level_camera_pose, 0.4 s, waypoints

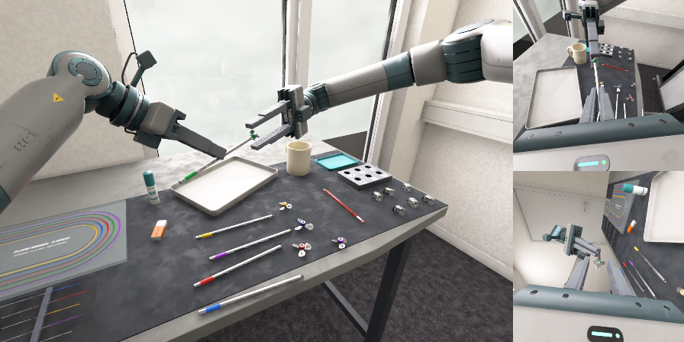R -9 201 570, -71 19 -68, 19 98 7, 43. L -88 210 498, 66 62 42, 65 -20 -73, 7. Camera 409, -1 46 89, 100 3 0
R498550392429519432519598507043 L478553374566562542565480427007

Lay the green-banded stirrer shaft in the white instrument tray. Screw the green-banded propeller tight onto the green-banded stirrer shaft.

R498550392429519432483589542043 L478552375567561542565480427000
